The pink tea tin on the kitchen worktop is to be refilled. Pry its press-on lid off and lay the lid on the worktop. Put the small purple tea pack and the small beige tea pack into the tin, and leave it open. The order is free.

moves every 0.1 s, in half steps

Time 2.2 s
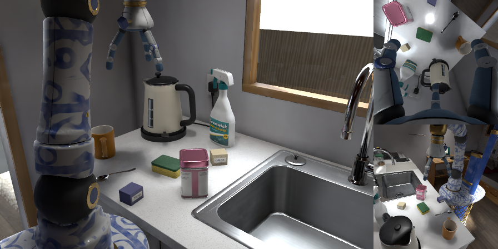C522 R467548488500600501426500567142t500418647i571541647m429541647e450505411

hold
R508508494500494500500t500506500i495497500m505497500
R521522483500486500500t500512500i490494500m510494500
R534536469500478502500t500511500i490494500m510494500
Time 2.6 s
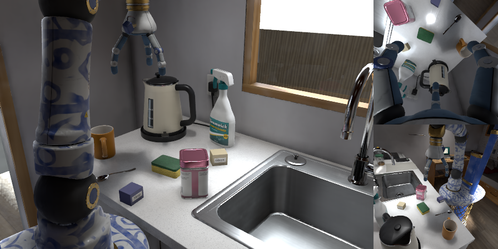C522 R470551486500600500421500561130t500427647i563536647m437536647e450504409

R548548458500470502500t500509499i491495499m509495499
R553556453500464500500t500506500i497498500m503498500
R555558452500462498500t500503500i501500500m499500500
R555558452500462498500t500503502i489493501m511494501
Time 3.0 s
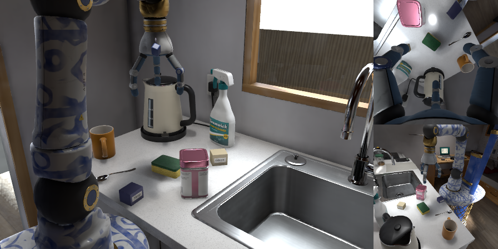C522 R481564475500600500407500538118t500434647i559533647m441534647e450502401

R557560452500462500500t500497500i498499500m502499500
R555562452500462500500t500499500i499500500m501499500
R555560452500464498500t500500499i504503499m496502499
R553558453500464498500
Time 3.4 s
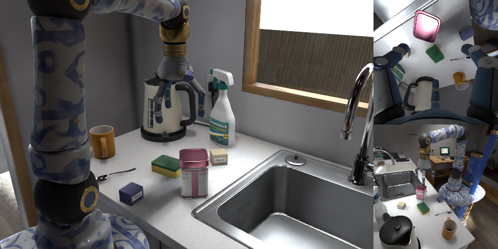C522 R494578465500600501400500510114t500434647i556532647m444532647e450502397

R550556457498466500500
R539550467498474500500
R532544473500484498500
R521536481500492498500
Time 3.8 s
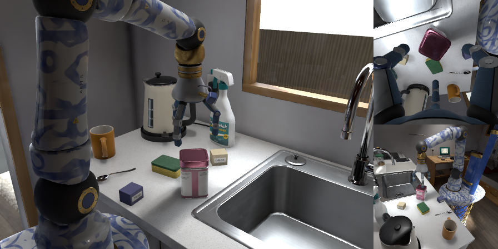C522 R502588457500600500400500492115t500435647i557533647m443532647e452502397

R513530489
R505518497
R502506499
hold
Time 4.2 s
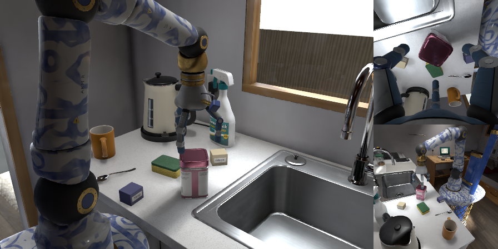C522 R503592456500600500400500492115t500435647i557533647m443532647e453502398

hold
R500502500t500502500m501500500
R500516500t500504500i497498500m503499500
R502532499500498500500t500508500i492495501m508496501
R503544497500496500500t500502500i497498500m503498500
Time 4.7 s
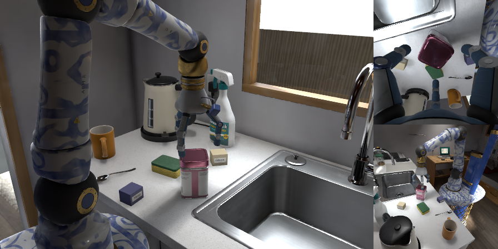C522 R503595456500600500400500491107t500439647i554531647m446531647e454502399

R503548497t500498500i501501500m499500500
R502544499
R500538500i502501500
R500528500m499501500
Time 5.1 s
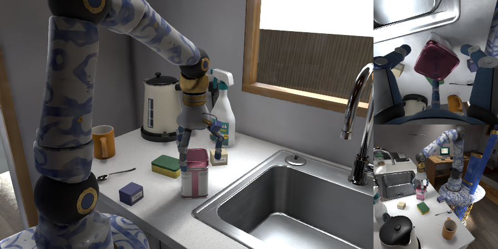C522 R504605456500600500400500490109t500437647i554531647m446531647e456503403

R500520500
hold
R500502500
hold
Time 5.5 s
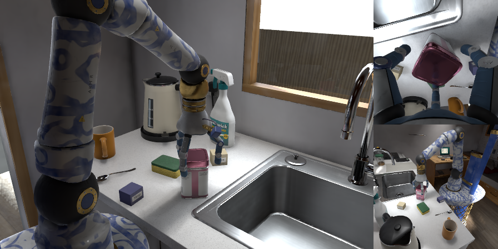C522 R504608456500600500400500490109t500437647i554531647m446531647e457504404

hold
Rt500503500i498499500m502499500
Rt500509500i493496500m507496500
Rt500512500i490494500m510494500
Ri490494500m510494500
Rt500505500i490494500m510494500
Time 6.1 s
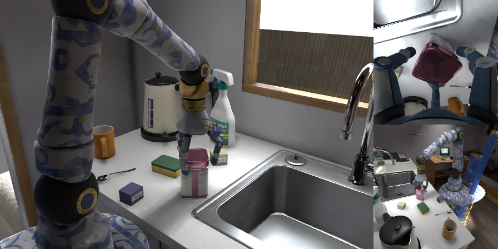C522 R504608456500600500400500490088t500448647i545526647m454526647e457504404

Rt500503500i490494500m501499500
R500500500t500504500i500501500m498501500
Rt500507500
Rt500512500
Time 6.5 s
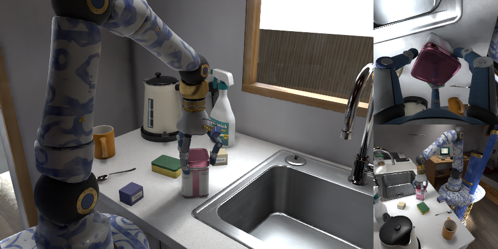C522 R504608456500600500400500490083t500453647i543524647m454526647e457504404

Rt500506499i488493498m511495499
Rt500515496i473484493m527485494
Rt500524492i460477484m540477486
Rt500526491
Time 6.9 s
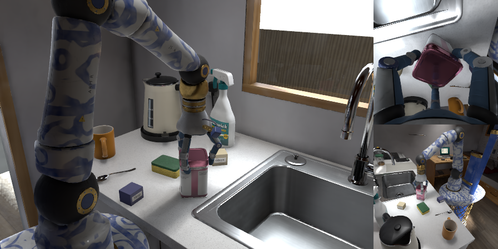C522 R504608456500600500400500490074t500459646i540521646m458523646e457504404

Ri462481485m537481487
hold
Rm538481487
Rt500522493
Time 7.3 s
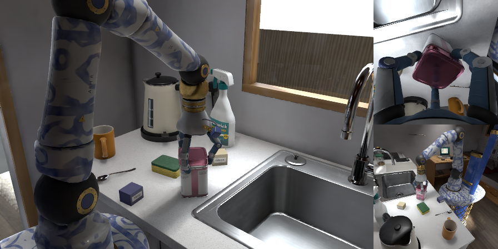C522 R504608456500600500400500490071t500461645i539521646m458522646e457504404

hold
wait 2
R500496500i462482485m538482486
hold
hold
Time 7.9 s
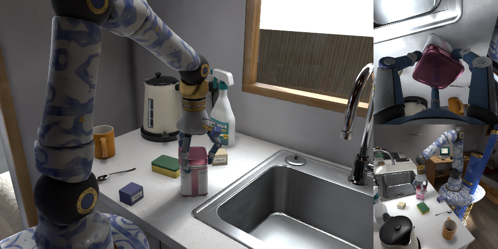C522 R504608456500600500400500490071t500461645i539521646m458522646e457504404

hold
R500500500t500511497i479491495m521491496
R500502500t500499500i500500501m500500501
R498504500i501500500m499500500
Rt500499500i501501500m499501500
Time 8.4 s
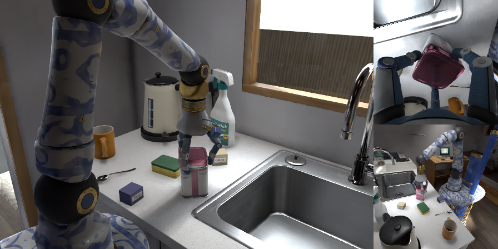C522 R504609456500600500400500490076t500459645i541522647m456523647e457504404

R496500499t500499500i501501500m499501500
R496498499t500498500i501501500m499501500
R498490500t500488501i507505500m494505500
R498482500t500480501i511507500m490508500
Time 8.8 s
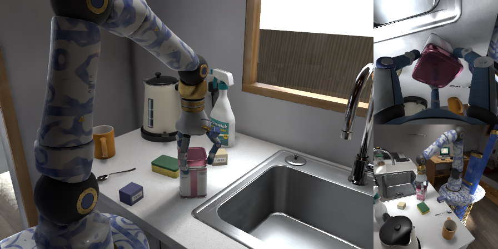C522 R503608456500600500400500490082t500454646i543524647m453525647e457503403

R498480500t500481500i511507500m490508500
R500482500t500491500m495504500
Rm500501500
Ri501501500
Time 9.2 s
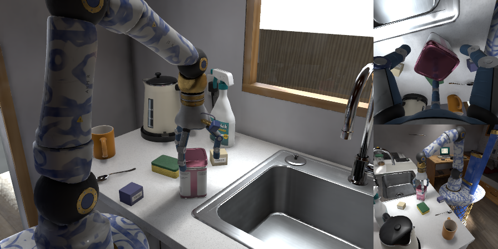C522 R503604456500600500400500490109t500437646i554530647m445531647e456503402

hold
R500498500
Rt500504500i497499500m502499500
Rt500509500i493496500m507496500
Rt500511500i490494500m510494500
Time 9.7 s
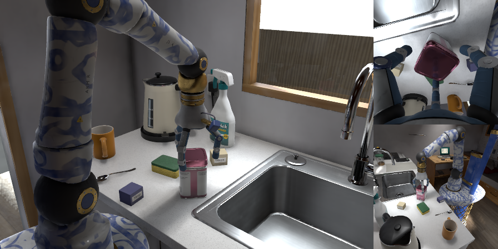C522 R503604456500600500400500490102t500442646i551529647m448530647e456503402

Rt500509500i490494500m510494500
Ri496498500m504497500
Rt500504500i500501500m499501500
Rt500495501i495498500m505498500
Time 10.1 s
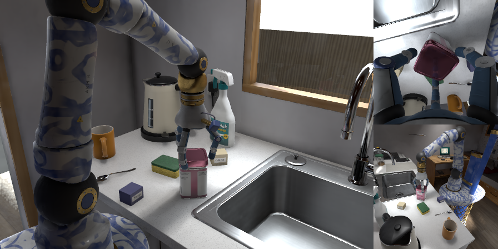C522 R503604456500600500400500490087t500451646i545526647m453526647e455503402

Rt500504500i482490498m518490498
Rt500517497i469482492m532482492
Rt500527494i461479485m540478486
R500496500t500524495i462482486m539481487
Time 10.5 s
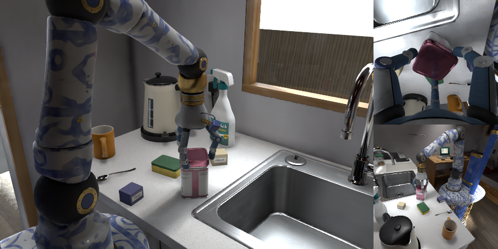C522 R503604456500600500400500490082t500451647i543521646m456523646e456503402

R500480500t500520496i466485489m534484490
R500464498t500516497i470487492m530487492
R500460498t500513498i473489494m527489494
R500464500t500511499i475490495m525490495
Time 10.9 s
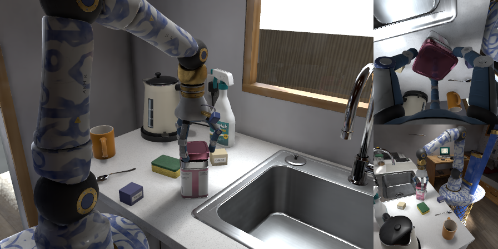C522 R503598455500600500400500490082t500451646i543522646m455522646e454502399

R500478500t500511499i476491495m524491496
hold
R500500500m525491496
Rt500512499i475490495m526490495
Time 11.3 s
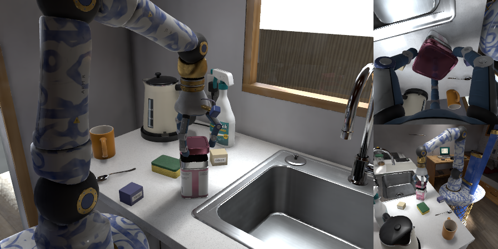C522 R503595456500600500400500490083t500451647i543522646m455523646e453502398

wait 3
R500502500
hold
hold
Rt500513498i474491494
hold
R499500512
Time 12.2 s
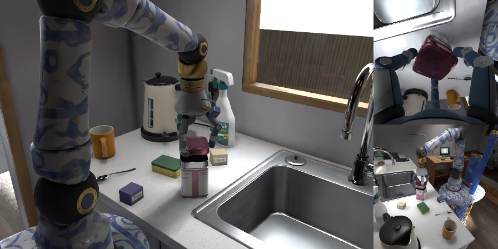C522 R503595456500600500400500490082t500451647i543522646m455523646e454502398

R498500534
R498500559500498500500
R497498580t500511499i475491495m526491495
R496498592
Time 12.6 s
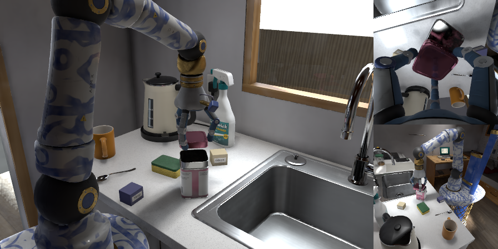C522 R502595468500600500401500489082t500451647i543522646m455523646e457504406

R494500598
R494502599
R494502598
R494508598502498500500e513540573
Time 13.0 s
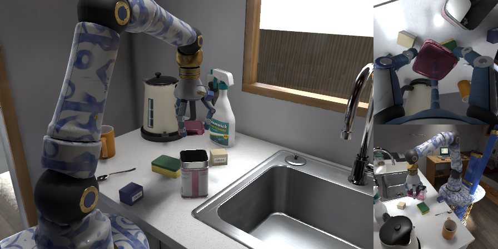C522 R501596489500600499401500490082t500451647i543522646m455523646e462511422

R496522598
R497540588
R497560571502500499500
R497572553m527492495
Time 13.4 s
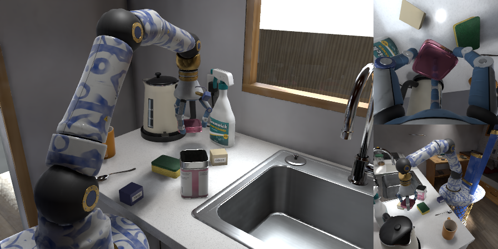C522 R500604508500600499401500489082t500451647i543522647m455523646e465522438

R499580537
R500578518
R500568506
R500554500
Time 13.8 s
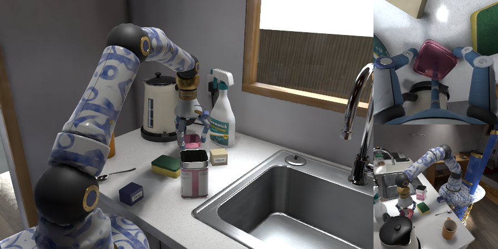C522 R500621513500600500401500489082t500451647i543522647m455523647e467529445

R502544500
R502534499
R500524498
R498512500
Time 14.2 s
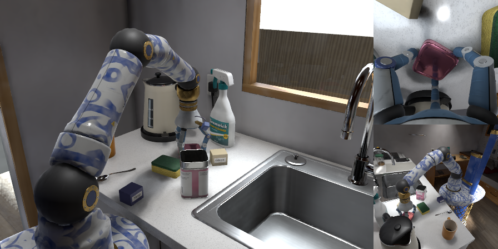C522 R500629513500600500401500489082t500451647i543522647m455523647e468531447

R500504500i474492495m526492495
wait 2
Rt500508499i481493497m519493497
Rt500503500i493498500m507498500
Rt500499500i501500500m499500500
Rt500499500i501501500m499501500
Rt500498500i501501500m499501500
Rt500498500i501501500m499501500
Rt500494500i505503500m496503500
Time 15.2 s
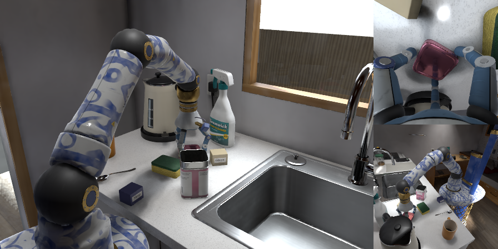C522 R500629513500600500401500489088t500448647i546523647m453525646e469532447

Rt500493500i507506500m494506500
Ri507507500m493506500
Ri505506500m495506500
Ri502504500
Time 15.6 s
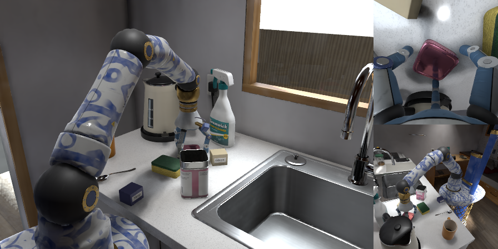C522 R500629513500600500401500489104t500442647i553530647m447531647e469532447

hold
R500498500
R500494500i499501500
R500490500i498499500m502498500
R500480500i498498500m503497500
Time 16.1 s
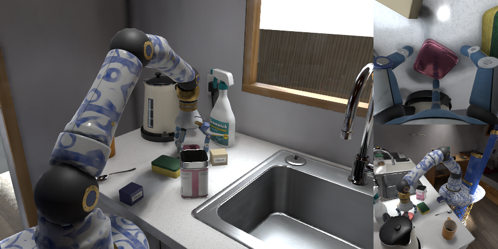C522 R500628513500600500401500489105t500442647i552532647m446532647e468531446

R500470500i498497500m503497500
R500460500
R500454498
R510448492500498500500
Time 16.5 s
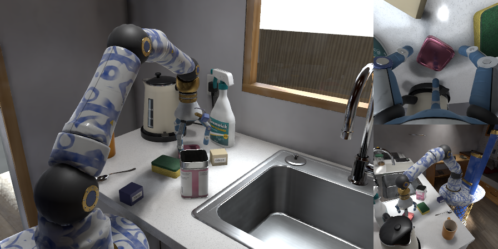C522 R500620513500600500401500489101t500442647i550529647m449529647e468528444

R522444485
R545456470500496500500e509484482
R565474456
R569490453500498502500
